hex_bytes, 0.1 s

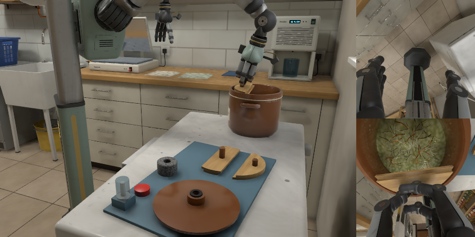R 254 225 1099, -25 96 12, -44 0 -90, 11, tips 0 -16 144, 23 -18 118, 0 13 144, -23 -18 118. L -68 90 1563, 0 100 0, 44 0 -90, 126, tips 0 76 145, 23 -74 147, 0 -74 147, -23 -74 147. Base. Camera 1269, 0 32 95, 100 0 0

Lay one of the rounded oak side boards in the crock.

8097FC8877FD80981EFFF800800800800800800800800800800800800800800800800800800000800800800800800800800800800800800800800800800
